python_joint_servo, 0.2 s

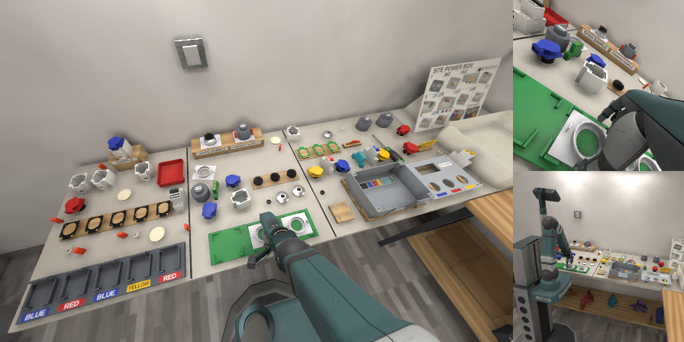R joints -92 3 144 -4 11, 22 398 32, -11 1 -99, 11 99 0, 48, tips 15 4 124, 15 90 126, 6 44 74. Torso joints 492. Base. Head 76 55. Camera -43 243 633, 14 56 -82, 97 -24 0
arm.servo_j([-1.613, 0.052, 2.507, -0.071, 0.188])
arm.gripper.move(0.048)
arm.move_thumb(0.015, 0.004, 0.124)
arm.move_index(0.015, 0.090, 0.126)
arm.move_middle(0.006, 0.044, 0.074)
torso.move(0.492)
base.move(0.000, 0.000, 0.000)
head.move(1.328, 0.959)

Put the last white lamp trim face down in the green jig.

arm.servo_j([-1.614, 0.020, 2.450, 0.019, 0.188])
arm.move_index(0.015, 0.091, 0.126)
arm.move_middle(0.006, 0.044, 0.073)
